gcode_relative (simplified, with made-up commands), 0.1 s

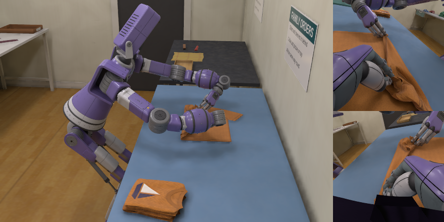R 461 -143 835, -71 0 -70, 0 100 0, 0, tips 16 44 123, 20 56 126, 5 52 124, -12 50 122. L 511 128 839, -70 0 -71, 0 100 0, 0, tips 13 -47 121, 22 -54 125, 4 -56 125, -12 -50 122. Base. Camera 529 -1819 1720, -10 90 -42, 99 11 0

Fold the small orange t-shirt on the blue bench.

T1 G91 G1 X1.1 Y-0.5 Z0.2 A-0.1 B0.2 C0.0 S0.0
T2 G91 G1 X2.4 Y0.1 Z0.0 A0.0 B-0.2 C0.0 S0.0
